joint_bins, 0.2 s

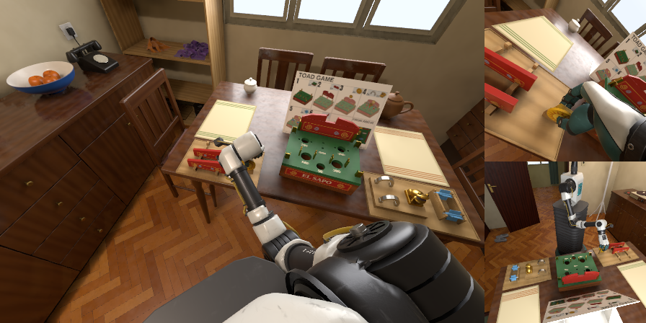R joints 16 4 98 -20 -85 41, 498 -325 81, 0 0 -100, 72 -69 0, 18, tips 15 30 124, 23 62 125, 6 62 125, -10 40 62, -21 39 56. Torso joints 347. Base. Head -30 48. Camera 77 -42 684, 55 -33 -77, -50 -87 2

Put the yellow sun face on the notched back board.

129 128 130 128 126 127 8 128 128 128 128 128 128 128 128 128 128 128 127 128 128 127 128 128 128 128 128 128
